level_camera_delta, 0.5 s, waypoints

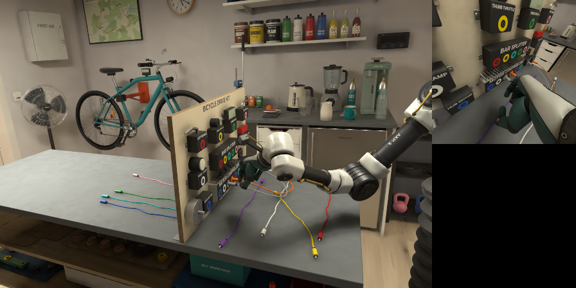R 57 430 940, -47 88 0, -7 -4 100, 12, tips 17 28 106, 17 67 108, 6 44 74, -10 40 66, -22 39 59. Base. Camera 560, -2 29 96, 100 5 0

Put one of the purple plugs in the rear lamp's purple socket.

R500500501500500500500t500500500i499500500m500500500r500500500l500500500 B451446574
